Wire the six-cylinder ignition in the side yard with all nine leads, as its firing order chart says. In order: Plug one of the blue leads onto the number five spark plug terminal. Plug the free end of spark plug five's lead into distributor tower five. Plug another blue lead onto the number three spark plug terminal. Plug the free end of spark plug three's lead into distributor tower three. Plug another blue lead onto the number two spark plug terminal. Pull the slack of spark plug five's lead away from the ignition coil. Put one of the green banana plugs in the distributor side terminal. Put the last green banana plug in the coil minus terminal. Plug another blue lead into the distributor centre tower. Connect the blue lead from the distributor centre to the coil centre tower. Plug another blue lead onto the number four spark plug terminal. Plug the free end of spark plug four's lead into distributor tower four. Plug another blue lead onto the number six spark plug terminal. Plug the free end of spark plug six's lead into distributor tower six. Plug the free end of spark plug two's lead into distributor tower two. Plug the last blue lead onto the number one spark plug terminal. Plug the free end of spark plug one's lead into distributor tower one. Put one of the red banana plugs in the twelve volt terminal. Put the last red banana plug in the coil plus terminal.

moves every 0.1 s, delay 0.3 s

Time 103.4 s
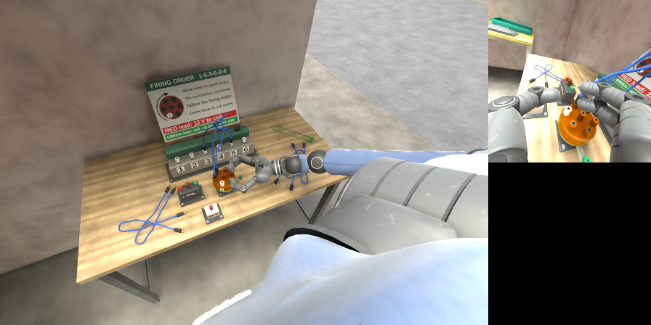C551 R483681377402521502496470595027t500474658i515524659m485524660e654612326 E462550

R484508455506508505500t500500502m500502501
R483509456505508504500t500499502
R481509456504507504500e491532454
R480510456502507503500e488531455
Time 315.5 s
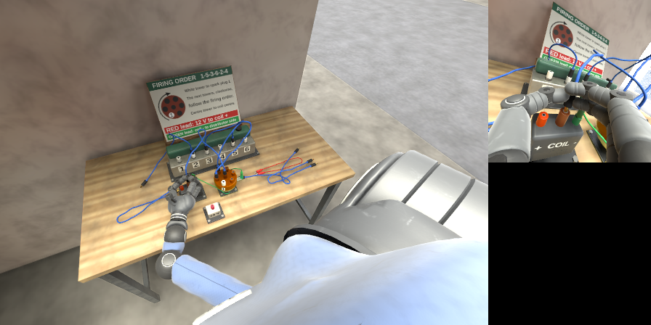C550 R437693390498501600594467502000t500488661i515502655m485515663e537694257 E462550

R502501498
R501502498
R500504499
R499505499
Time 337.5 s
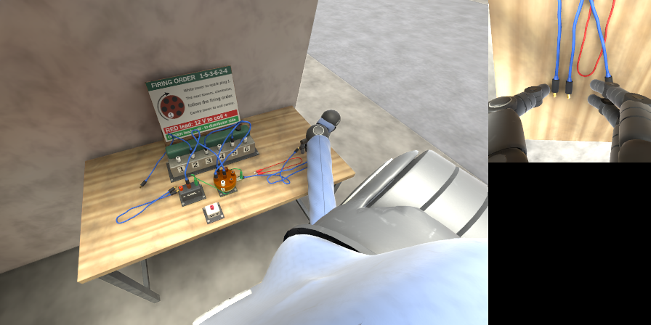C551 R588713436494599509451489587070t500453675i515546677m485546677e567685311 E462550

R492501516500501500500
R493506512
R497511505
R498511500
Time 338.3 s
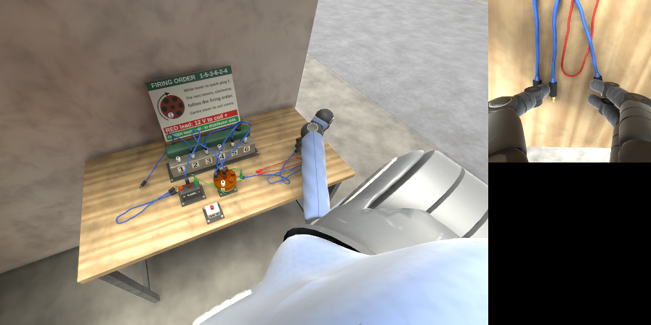C551 R584718444494599509452489587069t500454675i515546677m485546677e561684317 E462550

R506503487
R508503483t500493502
R509504480t500489503e498505487
R508505480t500484503e498505486
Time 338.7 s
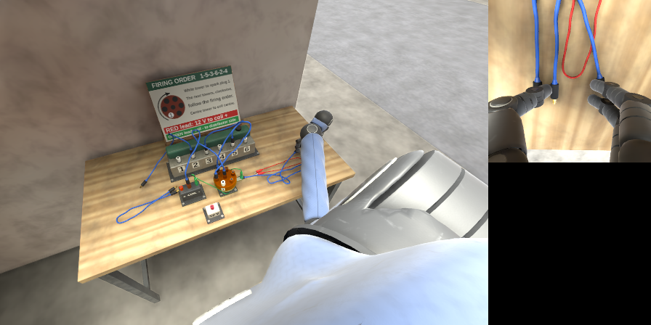C551 R585719443495600508452490587063t500460674i515546677m485546677e563684315 E462550

R507506483t500480504e494506488
R504501488t500476504e495504493
R502495493t500472504e498502497
R501496496t500475503e496501499
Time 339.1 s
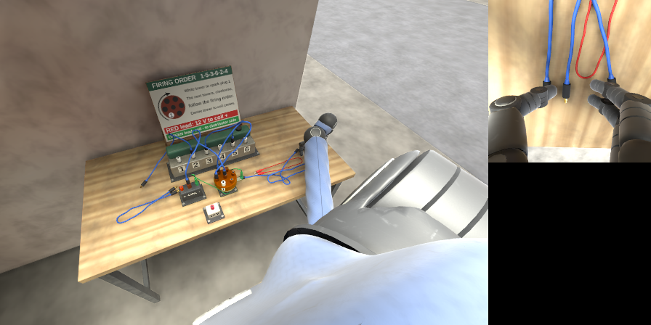C551 R588718437495600508452490587057t500467672i515546677m485546677e566686311 E462550

Rt500482501e493501500
R499497498t500501500
R499498498t500506500
Rt500510500
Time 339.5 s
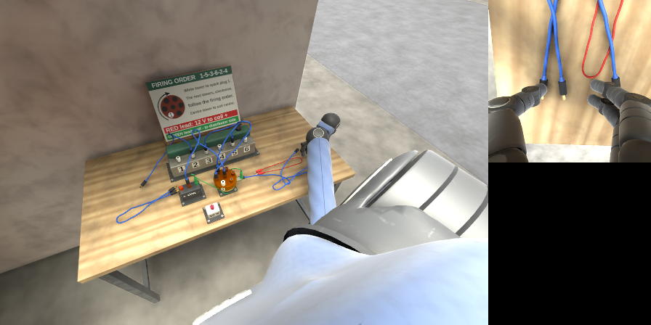C551 R589716435495600508452490587082t500441676i515546677m485546677e566686309 E462550

Rt500509499
Rt500508499
Rt500507499
Rt500506499
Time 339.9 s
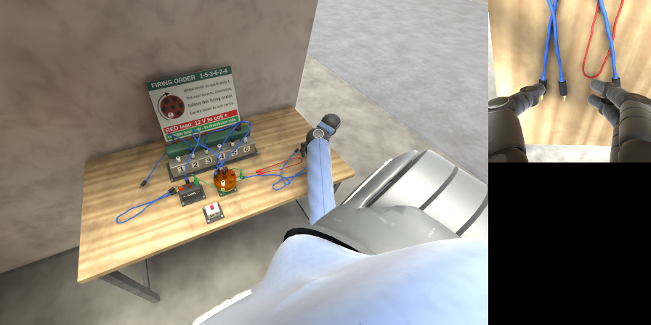C551 R589716434494599509452490587076t500447676i515546677m485546677e566686309 E462550

Rt500505500
hold
hold
hold
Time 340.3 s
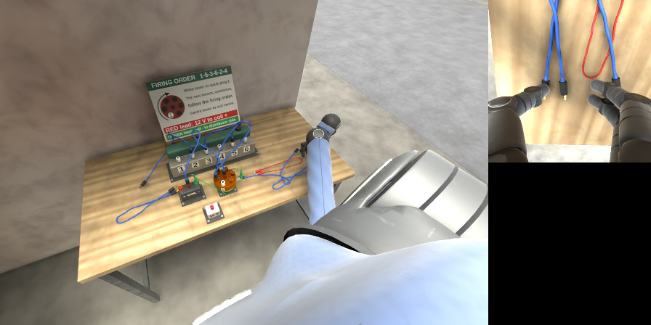C551 R589716434495599509452490587070t500454675i515546677m485546677e566686309 E462550

hold
hold
R498494498501499500500t500499500
R496489497502498500500
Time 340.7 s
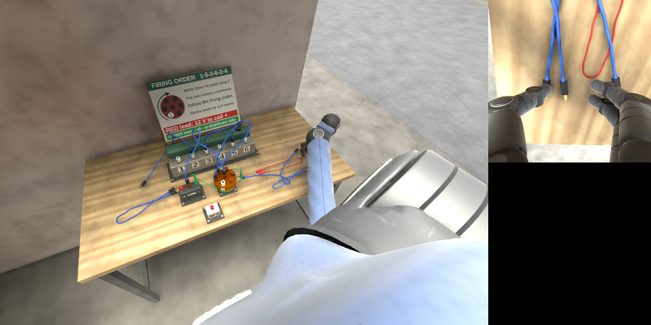C551 R589716434495599509452490587068t500455675i515546677m485546677e566686309 E462550

R489489494502494500500t500498500
R483493491501490500500
R484502492500491500500
R489511495499493501500t500499500
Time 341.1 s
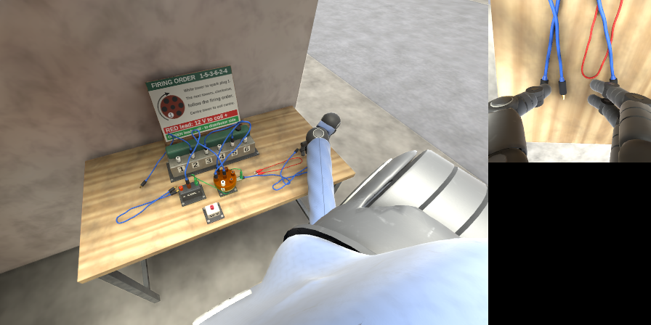C551 R587713434495599510449488585069t500455675i515546677m485546677e565686307 E462550

R494514497499496501500
R498512498
R500507499500500500500
R500504498
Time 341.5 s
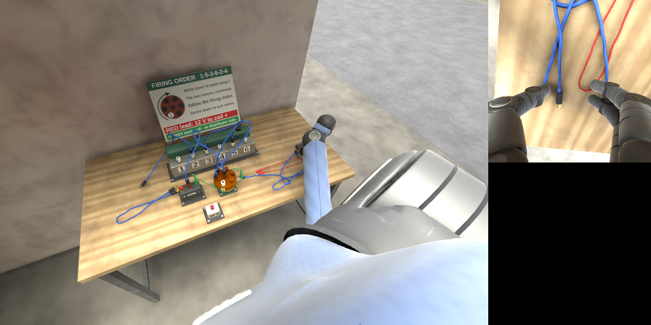C551 R581716431493599509439489578070t500454675i515546677m485546677e561688305 E462550

R504505494
R507504491t500499501
R511503489t500496502
R514503489t500492502e499502495
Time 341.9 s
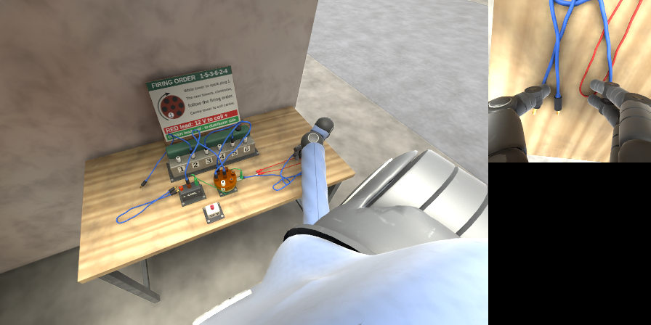C551 R582719431493599508439490578067t500457674i515546677m485546677e561688305 E462550

R514503490t500489502
R513501492t500486503
R509495495t500484503
R504489497t500485502
